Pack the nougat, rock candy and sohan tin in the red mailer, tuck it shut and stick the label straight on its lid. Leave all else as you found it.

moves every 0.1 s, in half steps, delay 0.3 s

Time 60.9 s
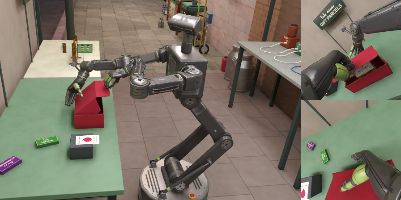C527 R403708646523556420417554514096t515490624i521604625m504605626r488605621l473600605e470677733 L450688662459591495589541518005t515463624i521443626m504444625r487443622l472441609e498657592

Rl496502499e499496502 L494532498492500536500
R504502500 L493532497494498536500t501495499
Rl494502499 L493534497494500536500t501494499m501498500
L494538498493500534500t501494498m501499500
Rl493503499 L490536498495500524500
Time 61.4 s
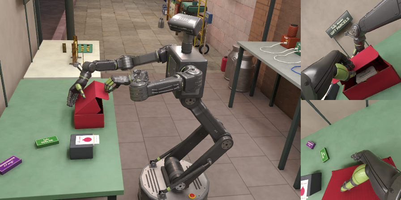C527 R405709646523556421417553513096t515490624i521604625m504605626r488605621l475602604e470678735 L448696662431572489570569515007t515466625i521443626m503443626r487443622l472441609e497663595

L481534499498500504500t500495498e500514504
Rl493503498 L475526498504500484500m500501500e502498494
L473512498507500473500t499501500e503486486
L474504496507500466500t499503501
L477504497506500464500m500501500
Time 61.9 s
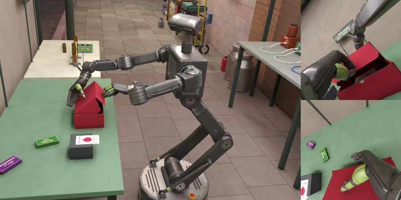C527 R405708646523556421416553513096t515490624i521604625m504605626r488605621l472604602e470678735 L443704661428568488567573514001t515459623i521444626m504443625r487443622l472441609e497669597

R508502501498496504500l494501499 L486510498507500466500t500502501
R516502504495490513500 L496520498507500468500
R519504512492484520500 L506526500506500470500m500497501e503496493
R521506524492482525500l495501499 L512528503505500472500m499496501
R519508532491482527500 L512520503505500478500
